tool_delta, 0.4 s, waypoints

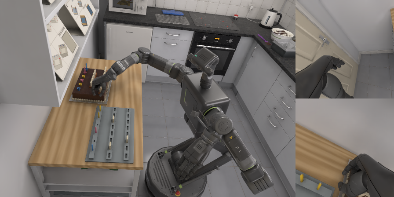R -207 883 1045, -9 97 -21, -100 -10 -1, 10, tips 15 29 124, 16 64 126, 6 44 74, -10 40 66, -22 39 60. L 253 741 492, 0 100 1, 75 0 66, 96, tips 15 12 123, 21 -106 124, 4 -106 125, -13 -107 122, -28 -104 102. Base. Camera 999, 8 64 76, 99 -12 0

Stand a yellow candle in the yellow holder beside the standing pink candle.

R545474527500500497501t500500500i500500500m500500499r500500499l500500500 L499500500500500500500 B500500500
